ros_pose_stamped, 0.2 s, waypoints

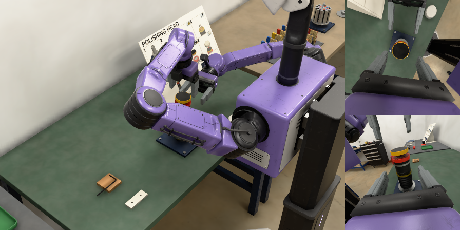R 403 -5 159, -15 98 -9, 99 15 0, 80. L 381 80 254, 6 -19 -98, -99 -11 -3, 78. Base. Camera -400 1154 1215, 47 -61 -63, -79 -62 1
right_pose: {position: {x: 0.4026, y: -0.0047, z: 0.1591}, orientation: {x: -0.483, y: -0.560, z: -0.438, w: 0.512}}
right_gripper: {position: 0.0803}
left_pose: {position: {x: 0.3811, y: 0.0796, z: 0.2537}, orientation: {x: 0.741, y: -0.664, z: 0.085, w: 0.053}}
left_gripper: {position: 0.0777}
base: {forward: 0.0000, left: 0.0000, turn_left: 0.000}

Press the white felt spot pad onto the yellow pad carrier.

right_pose: {position: {x: 0.4027, y: -0.0049, z: 0.1597}, orientation: {x: -0.482, y: -0.560, z: -0.437, w: 0.512}}
left_pose: {position: {x: 0.3704, y: 0.0927, z: 0.2617}, orientation: {x: 0.845, y: -0.486, z: 0.199, w: 0.101}}
base: {forward: 0.0001, left: 0.0000, turn_left: 0.000}
